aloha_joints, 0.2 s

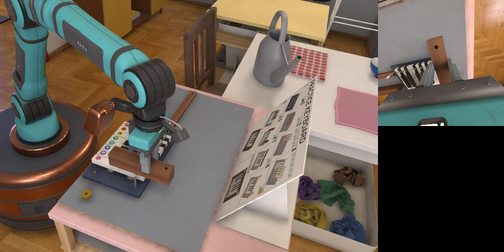R joints 18 23 69 0 87 154, 853 -261 157, 1 0 -100, 13 -99 0, 33. Camera 1153 -713 731, -32 70 -64, 88 47 8
[0.321, 0.410, 1.210, 0.007, 1.512, 2.694, 0.30]

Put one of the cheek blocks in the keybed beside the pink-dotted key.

[0.351, 0.288, 1.401, 0.003, 1.450, 2.664, 0.21]
